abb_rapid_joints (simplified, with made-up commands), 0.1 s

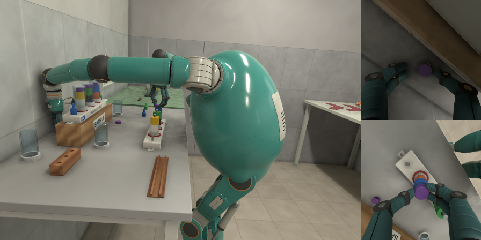R joints 103 39 -64 116 -86 97 109, 356 -3 129, -3 1 -100, -99 17 3, 19, tips 0 -19 145, 12 17 145, -12 18 146. L joints 100 51 -94 39 -68 78 160, 647 340 22, -3 -7 -100, -89 45 0, 53, tips 0 36 146, 12 -35 147, -12 -35 147. Torso joints 434. Base. Camera -241 977 386, 41 -87 -28, -89 -45 7
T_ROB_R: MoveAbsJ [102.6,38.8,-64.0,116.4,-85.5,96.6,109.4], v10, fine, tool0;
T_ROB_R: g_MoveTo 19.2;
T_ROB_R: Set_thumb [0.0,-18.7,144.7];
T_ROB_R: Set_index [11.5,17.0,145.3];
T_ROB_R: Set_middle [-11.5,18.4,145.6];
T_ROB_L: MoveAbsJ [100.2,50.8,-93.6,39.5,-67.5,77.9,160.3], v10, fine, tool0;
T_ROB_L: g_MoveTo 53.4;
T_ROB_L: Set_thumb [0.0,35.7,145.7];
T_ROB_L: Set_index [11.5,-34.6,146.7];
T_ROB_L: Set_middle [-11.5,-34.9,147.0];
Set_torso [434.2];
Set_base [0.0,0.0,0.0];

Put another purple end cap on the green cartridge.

T_ROB_R: MoveAbsJ [102.6,38.8,-64.1,116.5,-85.6,96.6,109.4], v10, fine, tool0;
T_ROB_R: g_MoveTo 4.1;
T_ROB_R: Set_thumb [0.0,5.4,133.6];
T_ROB_R: Set_index [11.5,-1.0,138.5];
T_ROB_R: Set_middle [-11.5,-1.0,138.3];
T_ROB_L: MoveAbsJ [99.9,50.7,-93.6,39.3,-67.5,77.6,160.2], v40, fine, tool0;
T_ROB_L: g_MoveTo 54.0;
T_ROB_L: Set_thumb [0.0,36.0,145.7];
T_ROB_L: Set_index [11.5,-34.7,146.6];
T_ROB_L: Set_middle [-11.5,-34.7,147.0];
Set_base [-0.1,0.0,0.0];
